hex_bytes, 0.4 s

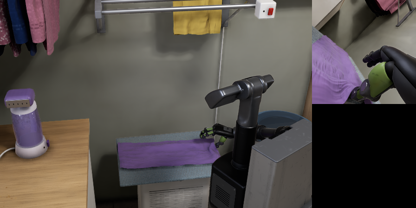R 248 1083 1529, -66 74 12, -73 -67 12, 69, tips 16 7 113, 25 92 112, 7 93 114, -13 46 64, -26 44 58. Camera 1149, 0 50 87, 100 1 0

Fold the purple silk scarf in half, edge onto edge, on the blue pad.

8187E38088538307C951180182D8008008008007FF7C0800800800800800800800
